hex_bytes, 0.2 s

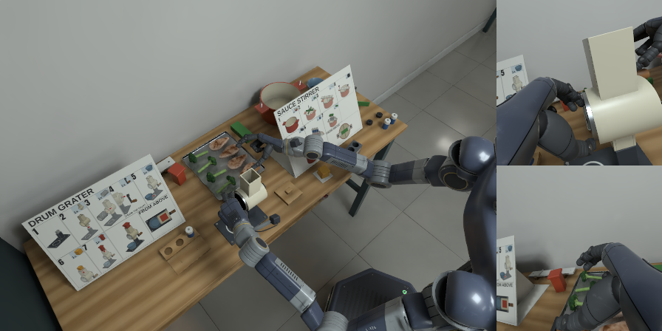R -19 985 758, -80 48 -36, -53 -29 80, 83, tips 17 -4 124, 23 94 125, 6 94 125, -10 40 66, -21 39 59. L -53 1032 583, 1 78 62, 61 49 -62, 52, tips 15 -13 124, 23 -80 126, 6 -80 125, -10 -40 66, -22 -39 59. Base. Camera 1173, -1 81 59, 100 1 0

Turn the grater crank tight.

6C17BB8CF8008008002D67FA8147FE800800800800800800800800800800800800800800800800800800763800800800800800800800800800800800800800800800800800800
